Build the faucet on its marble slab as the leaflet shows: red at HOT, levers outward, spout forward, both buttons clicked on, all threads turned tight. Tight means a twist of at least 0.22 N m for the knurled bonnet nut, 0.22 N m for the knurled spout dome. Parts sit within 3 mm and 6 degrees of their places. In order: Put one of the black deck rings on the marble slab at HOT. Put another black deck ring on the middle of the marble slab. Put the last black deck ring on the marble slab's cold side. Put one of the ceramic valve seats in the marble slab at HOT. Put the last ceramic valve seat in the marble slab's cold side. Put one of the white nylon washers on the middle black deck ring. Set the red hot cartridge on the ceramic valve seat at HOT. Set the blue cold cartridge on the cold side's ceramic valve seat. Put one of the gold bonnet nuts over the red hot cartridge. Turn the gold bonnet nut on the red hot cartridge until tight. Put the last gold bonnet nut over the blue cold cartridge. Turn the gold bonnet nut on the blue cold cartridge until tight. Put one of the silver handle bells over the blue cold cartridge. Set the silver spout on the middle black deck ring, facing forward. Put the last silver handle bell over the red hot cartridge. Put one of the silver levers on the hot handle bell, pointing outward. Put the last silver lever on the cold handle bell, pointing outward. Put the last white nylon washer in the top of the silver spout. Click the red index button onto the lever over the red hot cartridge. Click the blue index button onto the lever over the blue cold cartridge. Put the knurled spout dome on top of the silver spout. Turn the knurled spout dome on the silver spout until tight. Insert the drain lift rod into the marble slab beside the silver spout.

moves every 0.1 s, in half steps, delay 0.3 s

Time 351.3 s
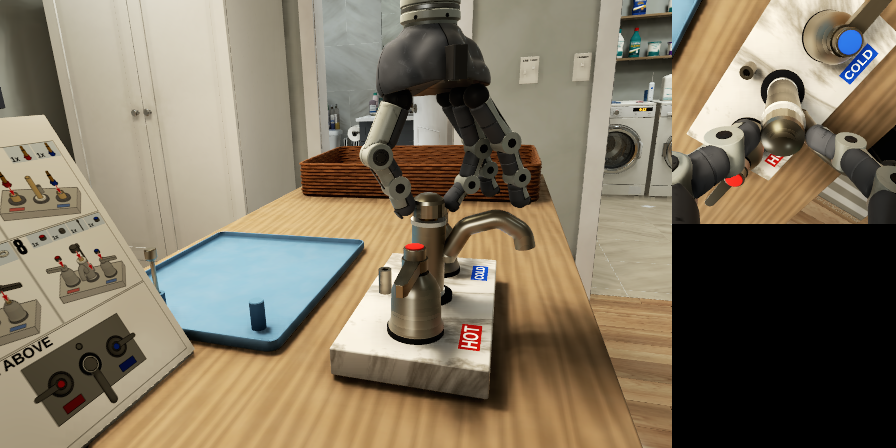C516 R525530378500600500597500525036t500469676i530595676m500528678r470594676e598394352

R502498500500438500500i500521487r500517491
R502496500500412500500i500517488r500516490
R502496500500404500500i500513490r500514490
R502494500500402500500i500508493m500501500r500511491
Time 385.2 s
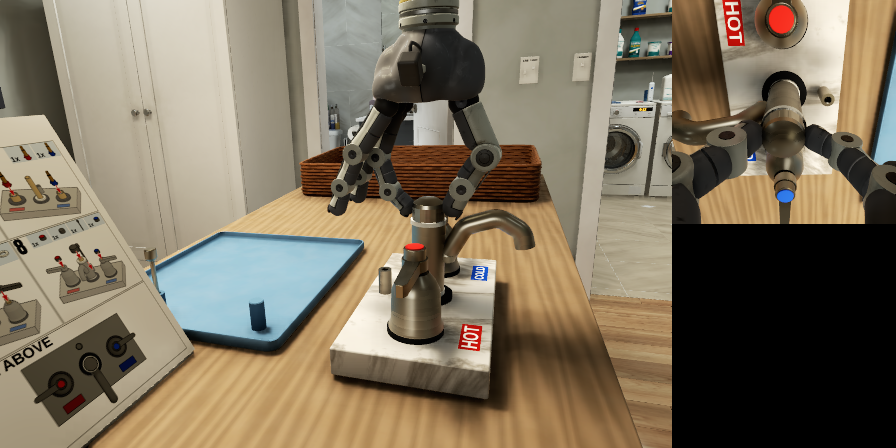C516 R525531378501600500418501557029t500472675i530598675m500525678r470595675e597394354

R504500499500598500500
R504500499500598502500
R504498499500598502500e476508516
R504498499500568500500
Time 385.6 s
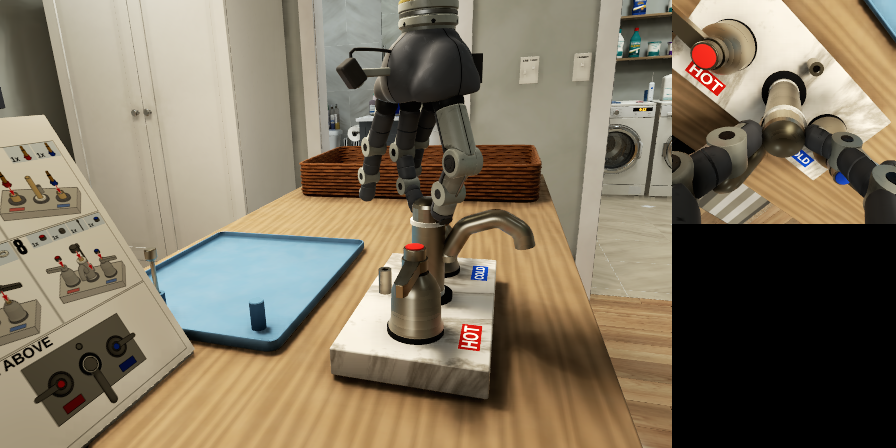C516 R525531378501600500472500596029t500472675i530596676m500525678r470594676e597394353

R504500499500528500500
hold
R504498499
Rt500515495i500499500m500476491
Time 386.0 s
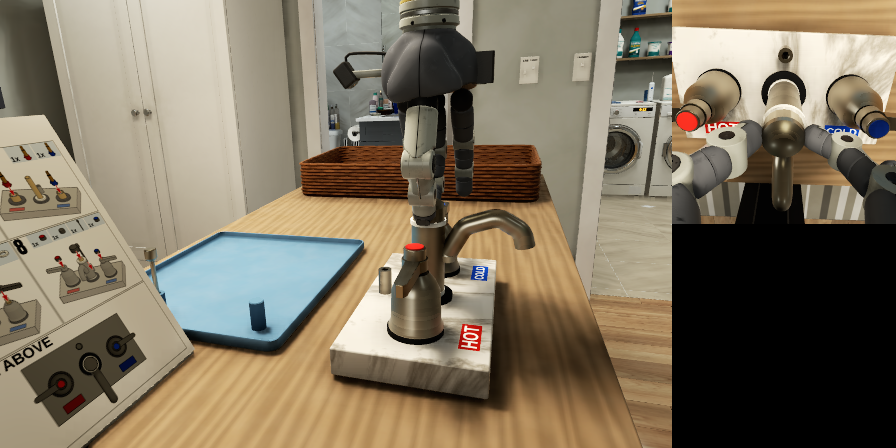C516 R525531379500600499538500592029t500472675i530596676m500525678r470594676e597394352

Rt500507498m500489497
Rt500499500i500501500m500501500
Rt500498500i500501500m500502500
Rt500498500m500503500
Rt500497500m500503500
Ri500502499m500503500r500502499
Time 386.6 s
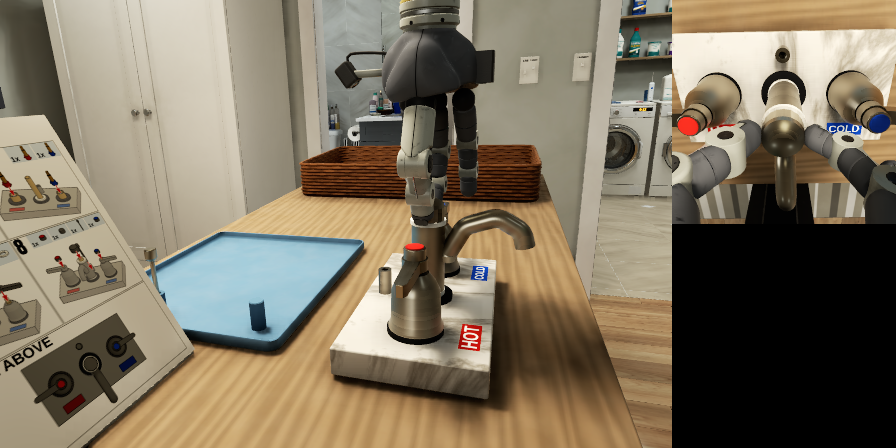C516 R525531379500600499540500591034t500470676i530597676m500527678r470594676e597394352

hold
R504502499500498500500i500513492m500502500r500513493
R502502498500472500500i500516490r500520489
R502502498500436500500i500516490r500517490
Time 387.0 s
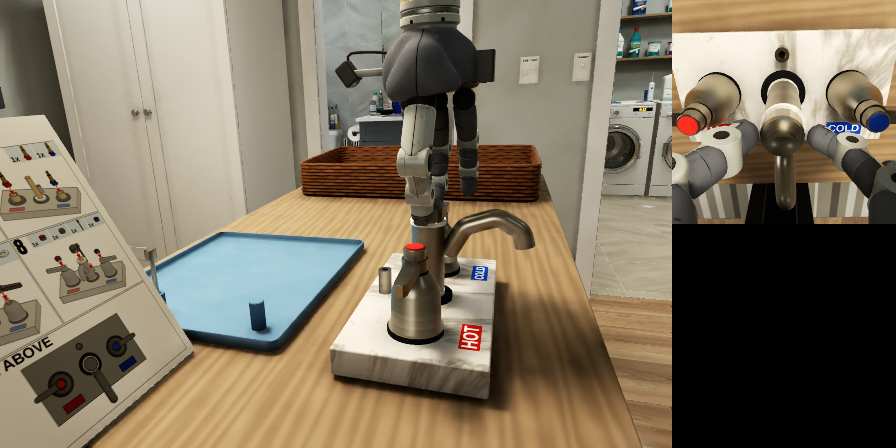C516 R525531379500600500540500591039t500467676i530597676m500530678r470595675e597394352

R502502500500416500500i500514490r500516489
R502502500500410500500i500511491r500510492
R502502498500410500500i500508493r500508494
R502502498500412500500i500505496
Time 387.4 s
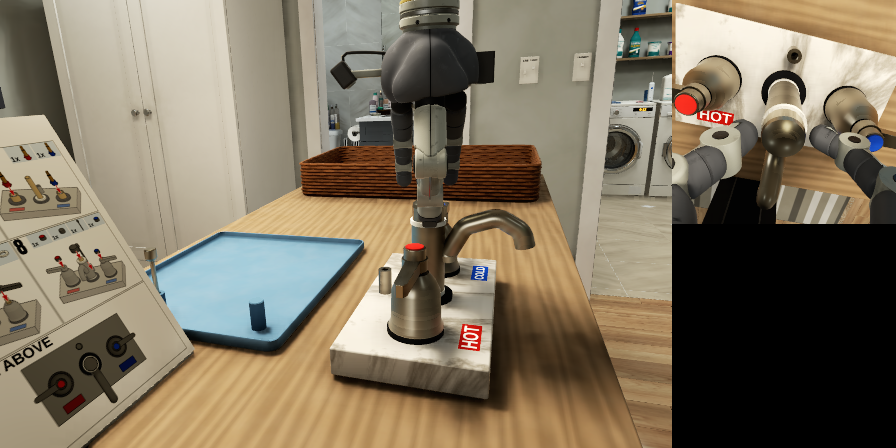C516 R525531378501600500509500600041t500467676i530614665m500531678r470614665e597394353

R502502500500440500500r500502498
R504500499500476500500
R504500499r500501499
hold
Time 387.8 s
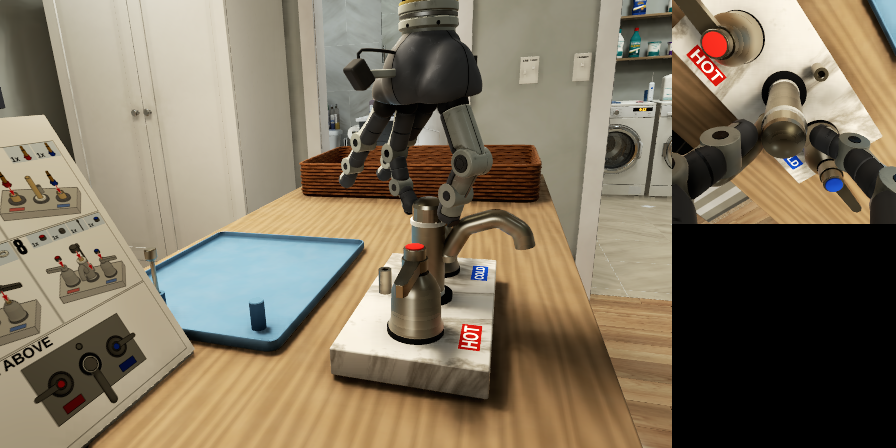C516 R525531378501600500445500583041t500467676i530624657m500531678r470624657e597394354

hold
hold
hold
R502502500
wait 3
